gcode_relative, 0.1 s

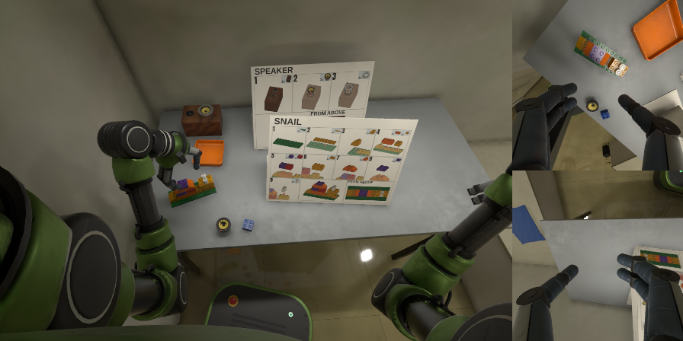R 474 -492 1012, 24 -11 -97, -31 93 -18, 56, tips 0 -37 146, 12 36 147, -12 36 146. L 402 281 950, 0 -4 -100, 86 -50 1, 59, tips 0 39 146, 12 -37 147, -12 -37 147. Base. Head 12 59. Camera 99 13 1560, 50 11 -86, 21 -98 0

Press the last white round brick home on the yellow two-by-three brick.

M2
